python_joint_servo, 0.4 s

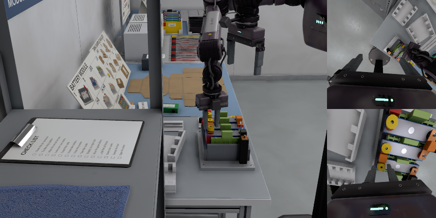R joints 79 39 -105 89 -68 -8 65, 481 -193 149, 0 0 -100, -96 27 0, 32. L joints 121 5 -111 79 -79 34 161, 512 -5 439, 0 0 -100, 0 -100 0, 110. Torso joints 916. Base. Camera 1296 849 829, -46 -78 -42, -86 51 -2
right.servo_j([1.372, 0.678, -1.826, 1.552, -1.185, -0.148, 1.138])
right.gripper.move(0.032)
left.servo_j([2.118, 0.084, -1.944, 1.374, -1.372, 0.593, 2.816])
left.gripper.move(0.110)
torso.move(0.916)
base.move(0.000, 0.000, 0.000)

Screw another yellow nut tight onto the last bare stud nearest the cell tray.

right.servo_j([1.359, 0.671, -1.837, 1.541, -1.164, -0.161, 1.098])
right.gripper.move(0.015)
